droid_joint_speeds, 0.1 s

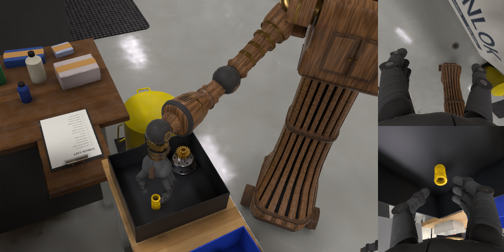R joints 51 25 43 -156 83 67, 730 -488 96, 27 6 -96, -10 99 3, 48, tips 0 -33 145, 23 31 146, 0 32 147, -23 31 147. L joints 51 0 59 0 -110 90, 700 238 138, 0 0 -100, 0 -100 0, 126, tips 0 76 145, 23 -74 147, 0 -74 147, -23 -74 147. Torso joints 877. Camera 1328 -205 1125, -65 -20 -73, -35 93 5

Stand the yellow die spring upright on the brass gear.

[-0.01, -0.02, -0.09, 0.00, -0.10, -0.02, 0.62, 0.000, 0.000, 0.000, 0.000, 0.000, 0.000, 0.000, 0.000, 0.000, 0.000, 0.000, 0.000, 0.00, -0.01, -0.01, 0.00, 0.00, 0.00, 0.00, 0.000, 0.000, 0.000, 0.000, 0.000, 0.000, 0.000, 0.000, 0.000, 0.000, 0.000, 0.000, 0.000]
